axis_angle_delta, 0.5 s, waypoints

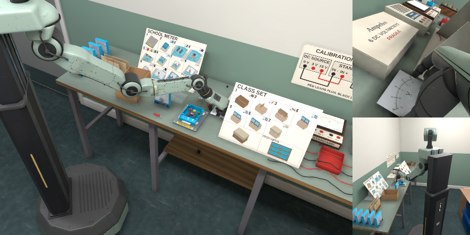R 885 -39 820, 19 18 -97, 77 -63 4, 68, tips 20 -3 148, 20 115 150, 8 52 90, -13 49 80. Base. Camera 282 -1187 1947, 21 70 -68, 96 -26 2

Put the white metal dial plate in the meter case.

position: 0.0 0.0 0.0; rotation: 0.07 0.12 0.99 0.4; gripper: 5.6; thumb: 0.0 0.9 0.0; index: 0.0 -0.7 0.0; middle: 0.0 0.0 0.0; ring: 0.0 0.1 0.0
base: 0.0 0.0 0.0
